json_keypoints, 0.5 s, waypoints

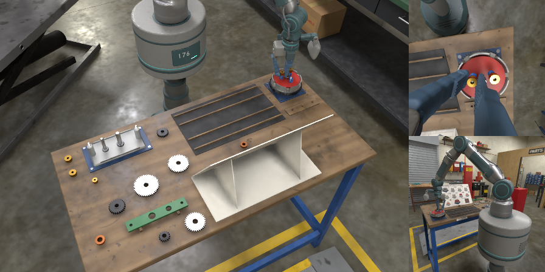R 544 250 84, 0 1 -100, 49 87 1, 18. Base. Camera 1384 -624 1084, -55 32 -77, 52 86 -1
{"arm": {"points": [544.2, 249.6, 204.3, 534.8, 233.7, 84.3, 553.5, 266.9, 84.4]}, "base": [0.0, 0.0, 0.000]}

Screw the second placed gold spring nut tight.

{"arm": {"points": [546.7, 242.8, 204.9, 537.3, 244.7, 84.8, 557.2, 242.4, 84.9]}, "base": [-0.1, 0.0, 0.000]}
